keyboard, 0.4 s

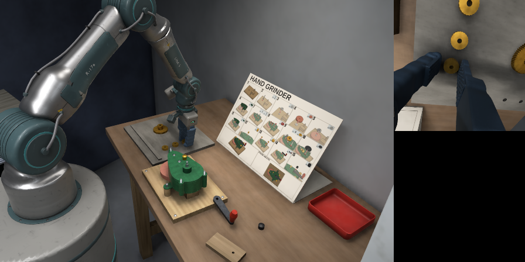R -48 731 1099, -7 99 12, -49 -14 86, 30. Base. Camera 759, 0 54 84, 100 -1 0

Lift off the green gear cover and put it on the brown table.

> d4 r59 s61 k2 e6 l1 z3
